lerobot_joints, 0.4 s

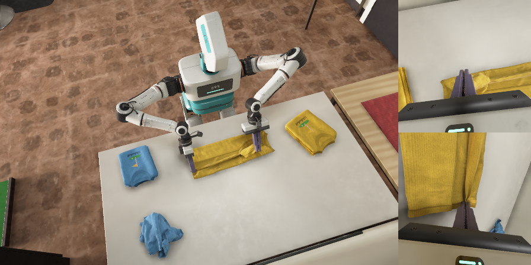R joints 120 57 -123 130 -118 64 -11, 495 -234 20, 58 0 -82, 82 1 58, 3. L joints 138 28 -125 114 -87 60 81, 512 125 106, 52 1 -86, 2 -100 0, 3. Torso joints 200. Base. Camera 1015 -242 1344, -49 7 -87, 26 96 -7
{"right_j1.pos": 120.4, "right_j2.pos": 57.4, "right_j3.pos": -123.2, "right_j4.pos": 129.7, "right_j5.pos": -118.0, "right_j6.pos": 64.0, "right_j7.pos": -11.0, "right_grip.pos": 2, "left_j1.pos": 137.9, "left_j2.pos": 28.2, "left_j3.pos": -125.5, "left_j4.pos": 114.2, "left_j5.pos": -86.6, "left_j6.pos": 60.0, "left_j7.pos": 81.0, "left_grip.pos": 3, "t1.pos": 200.5, "forward.pos": 0.0, "left.pos": 0.0, "turn_left.pos": 0.0}

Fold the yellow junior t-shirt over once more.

{"right_j1.pos": 120.3, "right_j2.pos": 57.4, "right_j3.pos": -123.2, "right_j4.pos": 129.7, "right_j5.pos": -118.3, "right_j6.pos": 63.9, "right_j7.pos": -10.8, "right_grip.pos": 1, "left_j1.pos": 134.9, "left_j2.pos": 25.6, "left_j3.pos": -124.7, "left_j4.pos": 100.5, "left_j5.pos": -83.1, "left_j6.pos": 60.0, "left_j7.pos": 70.4, "left_grip.pos": 0, "t1.pos": 201.2, "forward.pos": 0.0, "left.pos": 0.0, "turn_left.pos": 0.0}
